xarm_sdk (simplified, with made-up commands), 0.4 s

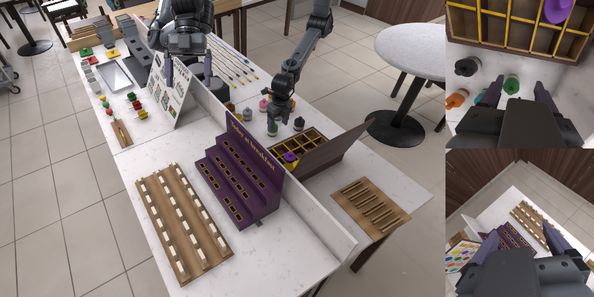R 571 -180 508, 65 0 -76, 0 -100 0, 94. L 298 107 107, 0 0 -100, 56 -83 0, 66. Base. Camera 1192 -8 922, -67 -10 -73, -8 99 -6
right.set_servo_cartesian([570.5, -179.8, 507.6, -179.9, -40.3, -0.1])
right.set_gripper_position(850)
left.set_servo_cartesian([298.0, 106.6, 106.6, 180.0, 0.0, 33.8])
left.set_gripper_position(597)
base.move(0.0, 0.0, 0.0)

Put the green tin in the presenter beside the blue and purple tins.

right.set_servo_cartesian([570.7, -180.0, 507.9, -179.9, -40.3, -0.1])
left.set_servo_cartesian([248.7, 90.4, 94.5, 180.0, 0.1, 33.9])
